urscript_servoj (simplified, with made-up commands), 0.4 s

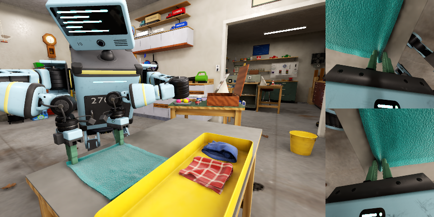R joints 124 50 -108 128 76 -74 -34, 405 -201 15, 3 2 -100, 91 41 4, 15. L joints 116 10 -102 122 74 -85 48, 322 -7 15, 5 2 -100, -91 -40 -5, 16. Torso joints 293. Base. Camera 1040 -161 302, -86 47 -18, 48 87 -2
right: servoj([2.1565, 0.8811, -1.8914, 2.2425, 1.3252, -1.2960, -0.5904])
right: rq_move(221)
left: servoj([2.0273, 0.1675, -1.7740, 2.1340, 1.2960, -1.4923, 0.8438])
left: rq_move(219)
set_torso([0.293])
set_base([0.000, 0.000, 0.0000])

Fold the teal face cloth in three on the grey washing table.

right: servoj([2.1521, 0.8618, -1.8867, 2.2113, 1.3372, -1.2954, -0.6035])
right: rq_move(249)
left: servoj([2.0273, 0.1810, -1.7760, 2.1270, 1.2943, -1.4863, 0.8243])
left: rq_move(237)
